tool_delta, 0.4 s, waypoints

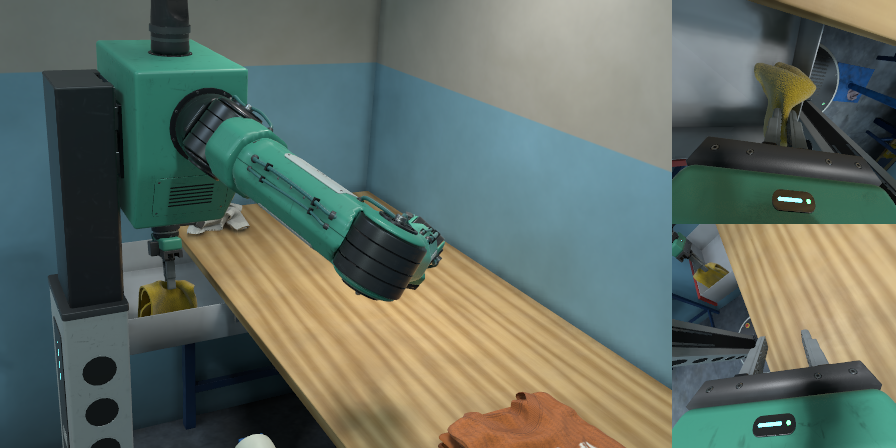R 120 689 1372, -30 77 56, 96 22 20, 50. L -361 878 1726, 11 97 -22, 44 -25 -86, 9. Base. Camera 1696, 2 37 93, 100 -6 0

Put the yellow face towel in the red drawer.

R500500500 L500367554457500500497 B500500500
